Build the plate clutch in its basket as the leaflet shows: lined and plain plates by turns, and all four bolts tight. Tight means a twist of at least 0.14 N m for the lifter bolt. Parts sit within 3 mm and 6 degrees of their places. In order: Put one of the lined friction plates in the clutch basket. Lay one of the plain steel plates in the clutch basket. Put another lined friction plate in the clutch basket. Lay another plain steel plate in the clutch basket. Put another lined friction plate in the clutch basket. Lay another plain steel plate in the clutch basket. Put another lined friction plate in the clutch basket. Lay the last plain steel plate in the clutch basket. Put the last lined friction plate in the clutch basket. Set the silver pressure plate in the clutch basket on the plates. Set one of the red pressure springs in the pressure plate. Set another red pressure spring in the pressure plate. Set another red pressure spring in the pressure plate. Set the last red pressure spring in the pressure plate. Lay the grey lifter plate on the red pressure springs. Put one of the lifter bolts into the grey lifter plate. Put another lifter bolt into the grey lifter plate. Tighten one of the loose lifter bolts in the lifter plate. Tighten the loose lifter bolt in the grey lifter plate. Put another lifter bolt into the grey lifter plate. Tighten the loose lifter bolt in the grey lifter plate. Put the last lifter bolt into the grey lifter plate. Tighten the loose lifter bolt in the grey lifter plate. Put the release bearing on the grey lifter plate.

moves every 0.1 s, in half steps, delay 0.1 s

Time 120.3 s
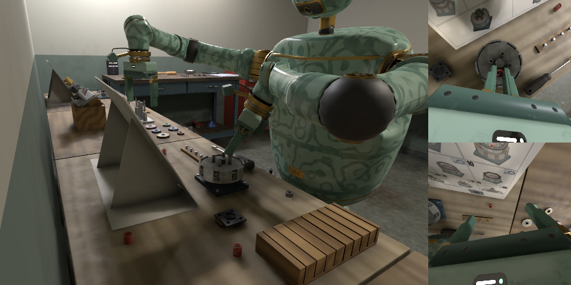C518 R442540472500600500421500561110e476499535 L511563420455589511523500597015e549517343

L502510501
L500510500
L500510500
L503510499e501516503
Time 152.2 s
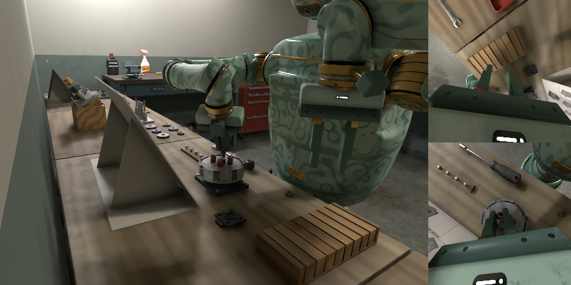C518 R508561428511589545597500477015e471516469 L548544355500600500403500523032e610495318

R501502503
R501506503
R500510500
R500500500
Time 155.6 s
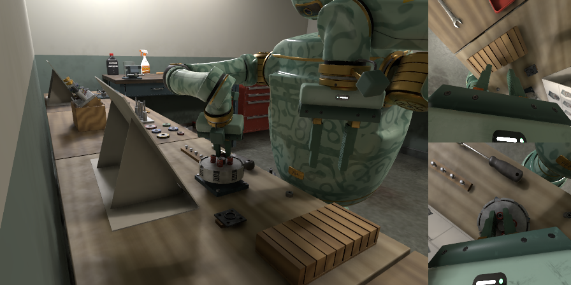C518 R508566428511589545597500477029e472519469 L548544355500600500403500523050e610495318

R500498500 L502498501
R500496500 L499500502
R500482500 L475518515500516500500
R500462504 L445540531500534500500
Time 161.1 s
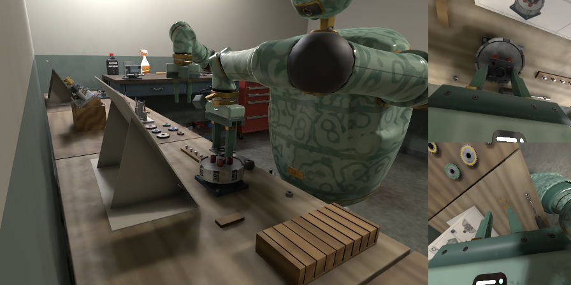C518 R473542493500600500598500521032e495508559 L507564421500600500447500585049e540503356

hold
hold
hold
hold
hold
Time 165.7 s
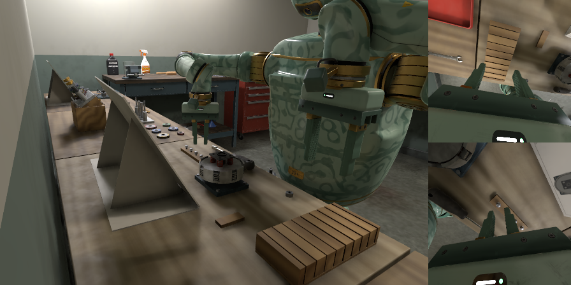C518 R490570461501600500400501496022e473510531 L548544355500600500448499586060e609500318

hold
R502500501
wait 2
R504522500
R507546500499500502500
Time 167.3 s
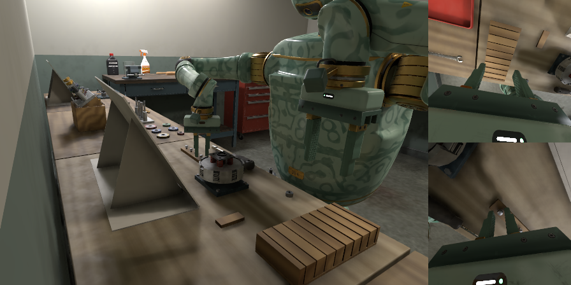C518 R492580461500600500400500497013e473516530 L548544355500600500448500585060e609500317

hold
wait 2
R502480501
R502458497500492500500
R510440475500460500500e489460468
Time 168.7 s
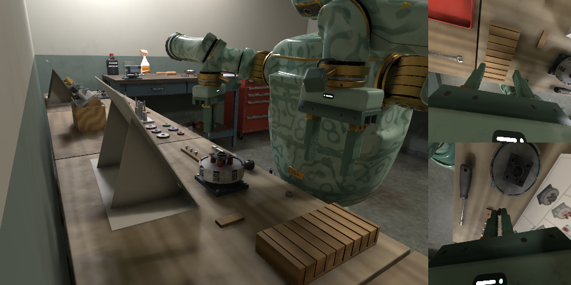C518 R498552439500600501465501406009e468495504 L548544355500600500448500586060e609500317

R530496416497402501500
R529512418500408500500
R526524427499418502500
R516530456497450501500
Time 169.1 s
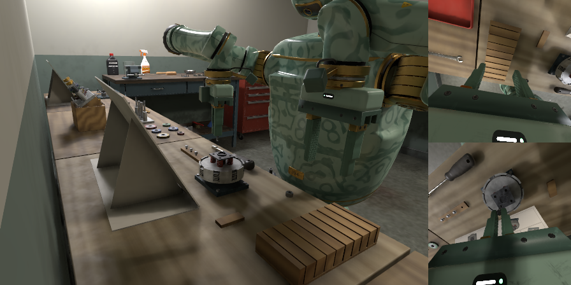C518 R503551422500600501533501406009e470490485 L548544355500600500448500585060e609500317

R506528485
R500518500498498499500
hold
hold
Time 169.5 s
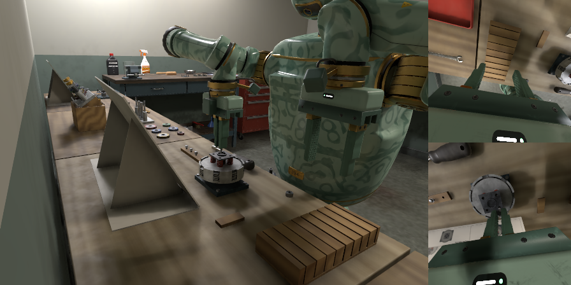C518 R505556416500600500553500415009e470493479 L548544355500600500448500586060e609500317

hold
hold
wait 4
R500502500
R500504500
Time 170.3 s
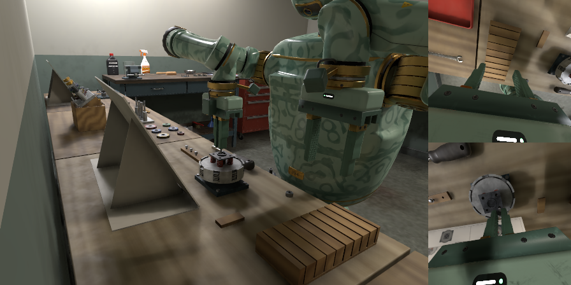C518 R505557416500600500553500415009e470493479 L548544355500600500448500585060e609500317

R500506500
R500508500
R500508500
R500506500
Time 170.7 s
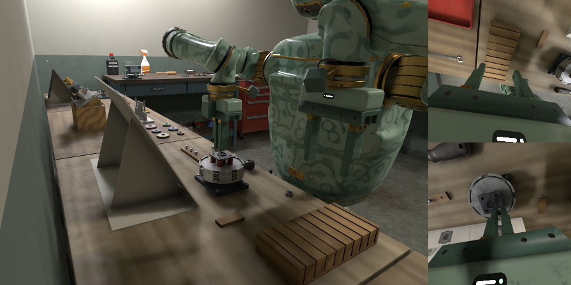C518 R505558416500600500553500415009e470493479 L548544355500600500448500585060e609500317

R502504501
R502504501
R502504501
R500504500
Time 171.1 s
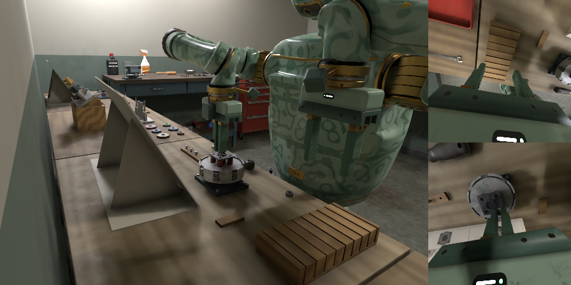C518 R505559416500600500553500415009e470494478 L548544355500600500448500585060e609500317

R500504500
R502504501
R502504501
hold
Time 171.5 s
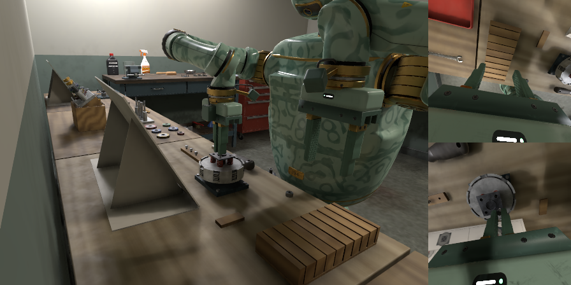C518 R505560416500600500553500415009e470495478 L548544355500600500448500585060e609500317

R500502500
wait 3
R499500502
hold
hold
R500500500
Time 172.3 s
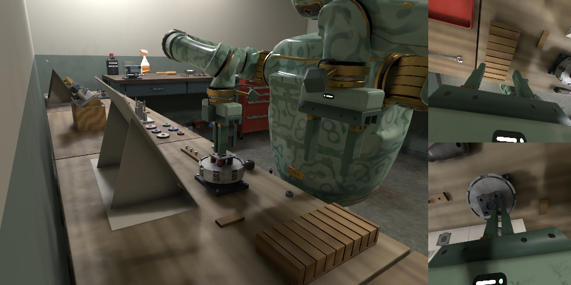C518 R505560416500600500553500415009e470495478 L548544355500600500448500585060e609500317

hold
R500502500
hold
R500502500
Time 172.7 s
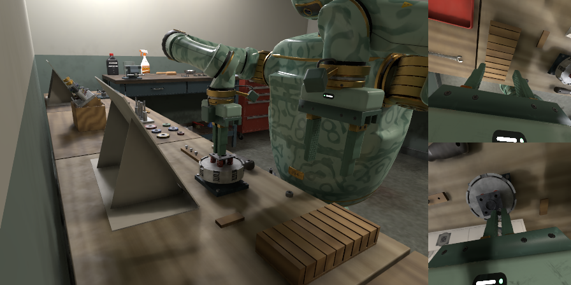C518 R505561416500600500553500415009e470495478 L548544355500600500448500585060e609500317

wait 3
R502500501
R502504501
R502506501
R502508501
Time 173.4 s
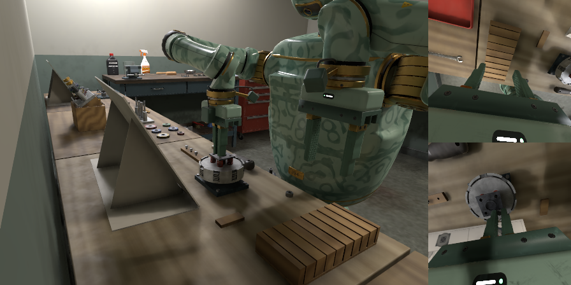C518 R505561416500600500553500415009e470496478 L548544355500600500448500585060e609500317

R502508501
R502510501
R500500500
hold
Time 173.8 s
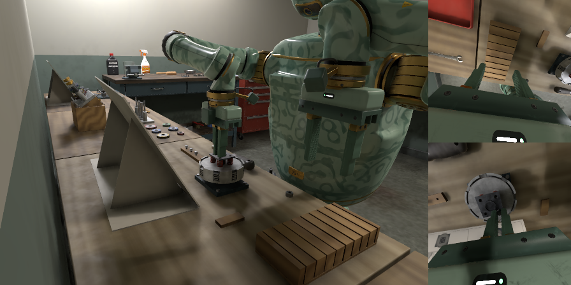C518 R505562416500600500553500415009e470496478 L548544355500600500448500586060e609500317

hold
hold
hold
hold
R502500501500506500500
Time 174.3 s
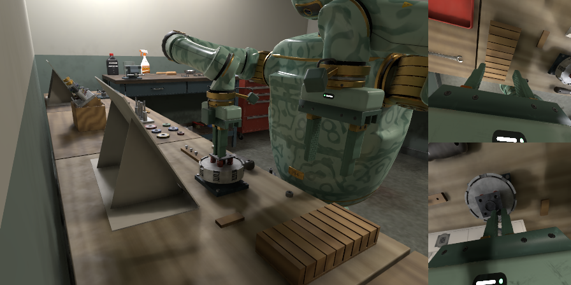C518 R505562416500600500553500415009e470496478 L548544355500600500448500585060e609500317

R501500503500516500500
R502500501500538500500
R502500501500566500500
R502500501501592498500
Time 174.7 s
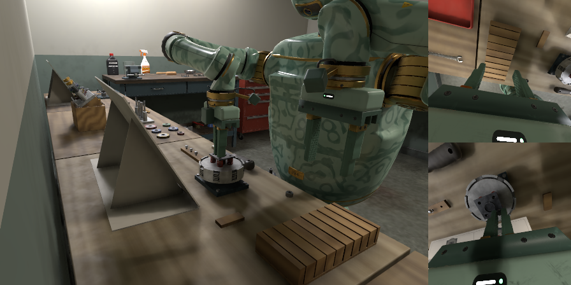C518 R505562416500600500535500406009e470496478 L548544355500600500448500585060e609500317

R502500501501610498500
R502500501501616498500
R500500500499618497500
R501500498498618499500
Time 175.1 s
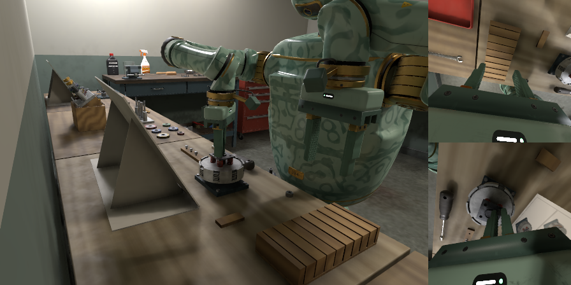C518 R505562416500600501459501409009e469500478 L548544355500600500448500586060e609500317

R501500498500618500500
R501500498500618500500e496536500
R499498497498620499500
R499498497498620499500
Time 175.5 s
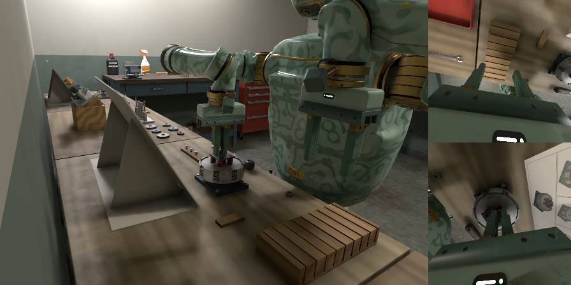C518 R505562416500600501404500472009e468506478 L548544355500600500448500585060e609500317

R499498497498618499500
R497498498500618500500
R497498498501618498500
R497498498500618500500
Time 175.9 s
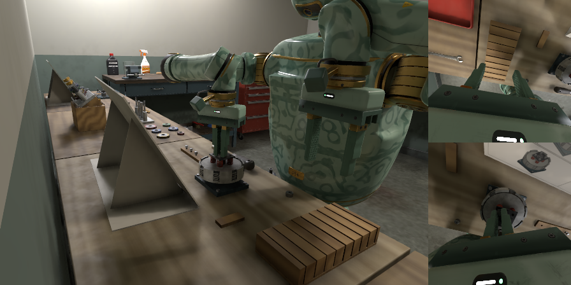C518 R505562416500600501416500554009e468512478 L548544355500600500448500585060e609500317

R497498498500620500500
R496498500500620500500
R496498500500618500500e505538499
R495498501500620500500
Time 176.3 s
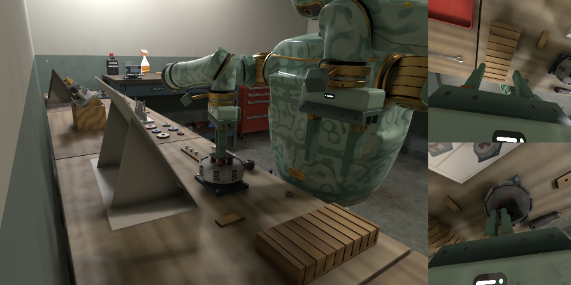C518 R506562416501600500487500599009e469519477 L548544355500600500448500585060e609500317

R495498501500620500500e505524499
R494498503502620501500e500506500
R494498503502612501500
R495498504502572501500
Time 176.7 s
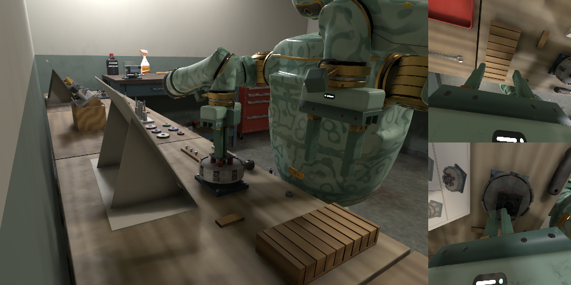C518 R506562415500600499566500575009e470525477 L548544355500600500448500585060e609500317

hold
hold
R495498504502500501500
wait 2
R499500502500500500500
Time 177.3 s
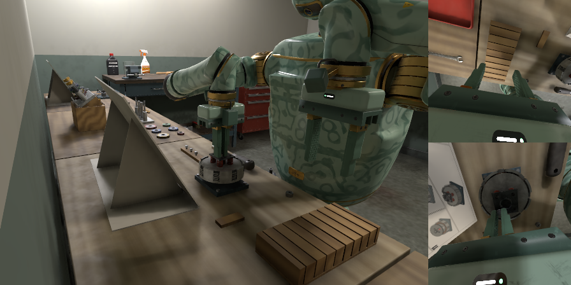C518 R505562415500600500581500559009e470526476 L548544355500600500448500585060e609500317

hold
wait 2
R500500500500500500500
hold
hold
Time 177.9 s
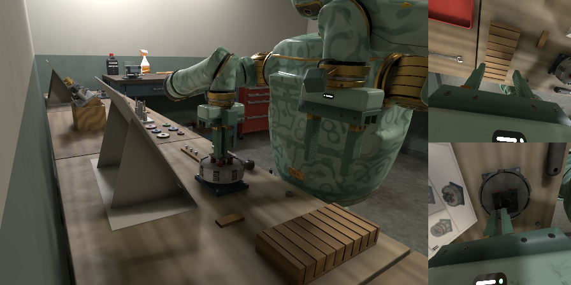C518 R505562415501600499582500558009e470527476 L548544355500600500448500586060e609500317

hold
R500500500500500500500
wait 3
R500500500500500500513
hold
hold
R502498501
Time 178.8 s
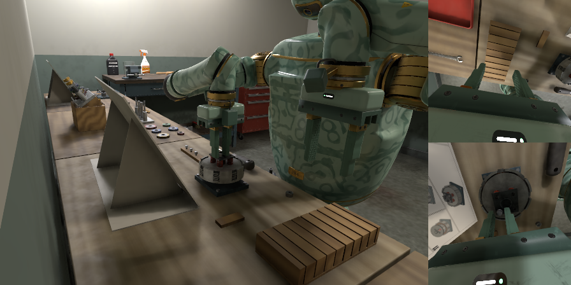C518 R505562415501600500582500558022e470527476 L548544355500600500448500585060e609500317

hold
R499488502500498500500
R495478509501492503500e493472505
R485476533501460503500e483456534
R475480559499422502500e477454568
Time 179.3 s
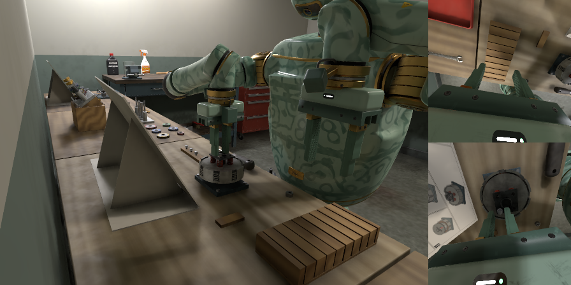C518 R505560416500600500580500560022e470524476 L548544355500600500448500585060e609500317

R470484575500402500500
R471486578500396500500
R470490575500396500500
R470496575499396502500
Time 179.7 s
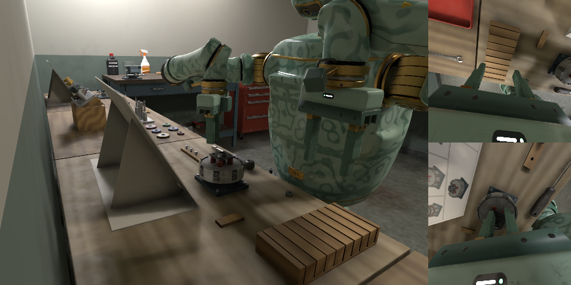C518 R500557430500600500528500596022e466515493 L548544355500600500448500586060e609500317

R470504575501396503500
R470510575501396503500e511492589
R471516574502396501500e516494592
R471524574502394501500
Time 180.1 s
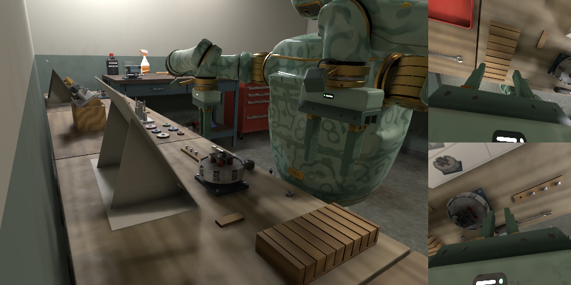C518 R494557446500600499455500589022e467511513 L548544355500600500448500585060e609500317

R472528572501394503500
R472532572501396503500
R474540566502406501500
R478544554502422501500
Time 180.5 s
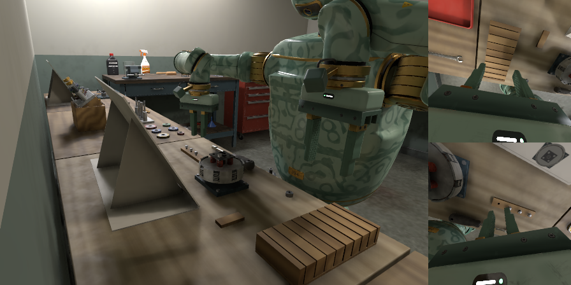C518 R489563461500600500406500534022e473510532 L548544355500600500448500585060e609500317

R487532534502452501500
R496512514500480500500
hold
hold
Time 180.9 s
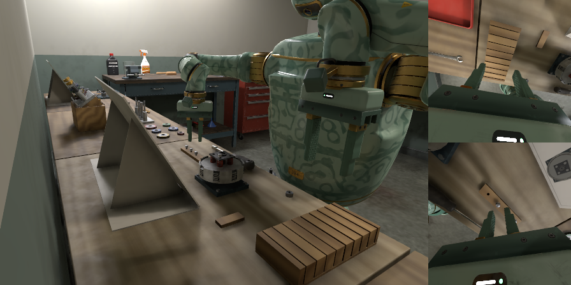C518 R486570469500600500400500496022e478511540 L548544355500600500448500585060e609500317

hold
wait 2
R505522499
R509544496
R508548498
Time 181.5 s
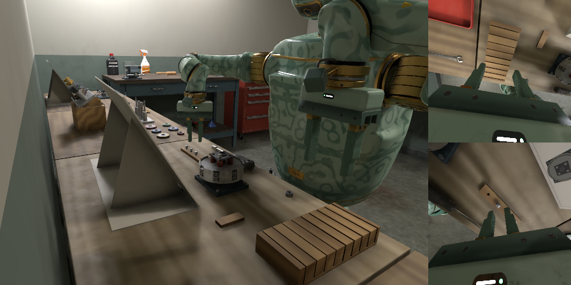C518 R486571468500600500400500496022e478512540 L548544355500600500448500586060e609500317

R503538499499502502500
R502522501
hold
hold
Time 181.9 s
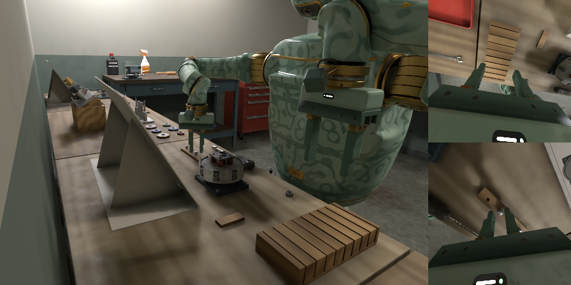C518 R487580468500600500400500497022e477516539 L548544355500600500448500586060e609500317

hold
hold
hold
R500500500500500500478
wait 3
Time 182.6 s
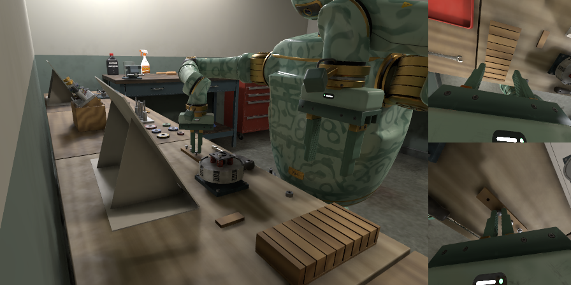C518 R487580468500600500400500497009e477516539 L548544355500600500448500585060e609500317

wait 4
R499500502
hold
hold
hold
R500480500
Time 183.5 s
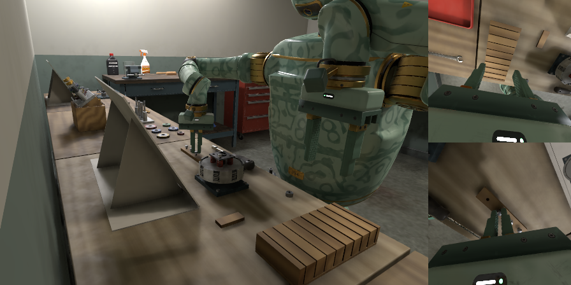C518 R487580468500600500400500497009e477516539 L548544355500600500448500585060e609500317

R502458497500492500500
R515438474500452500500
R528426447500410500500
R536420433502390501500
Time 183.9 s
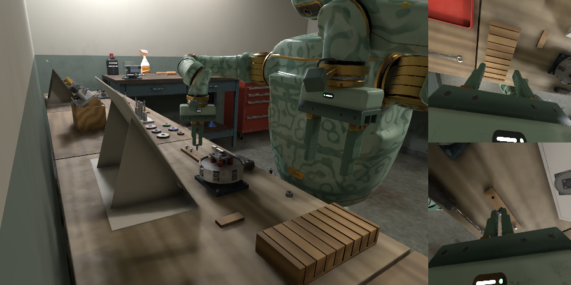C518 R488570465500600499403500475009e476513538 L548544355500600500448500585060e609500317

R537424431500386500500e471442410
R541438429500384500500e477442408
R543450426500384500500
R544466419500386500500
